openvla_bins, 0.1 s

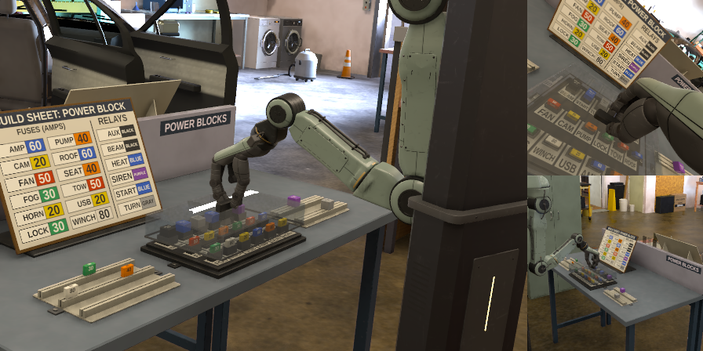R -80 56 1751, -8 96 26, -81 -21 55, 11, tips 20 42 148, 31 71 151, 9 72 150, -13 52 67. Base. Camera 613, 8 -96 -25

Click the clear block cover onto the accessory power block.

128 130 129 128 129 129 0 128 128 128 128 128 128 128 128 128 128 128 128 128 128 128
